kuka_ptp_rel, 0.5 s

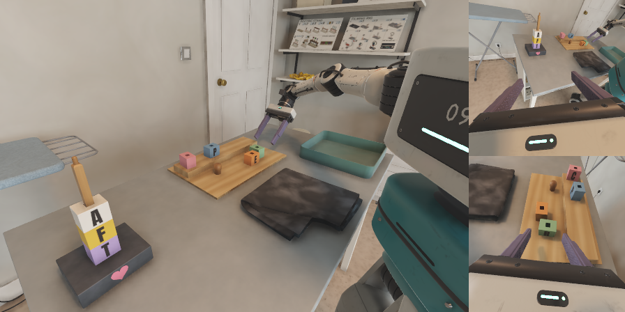R joints 83 88 -135 26 -1 93 -123, 282 -695 879, 50 51 -70, 72 -70 0, 82. L joints 7 61 22 102 -62 91 -30, 420 324 1051, 29 -82 -50, -80 -49 33, 128. Torso joints 346. Base. Camera 404 257 1254, 1 -90 -44, -100 -2 2

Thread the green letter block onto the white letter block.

R: PTP_REL {A1 0.60, A2 1.06, A3 1.57, A4 9.50, A5 -2.27, A6 -8.69, A7 0.88}
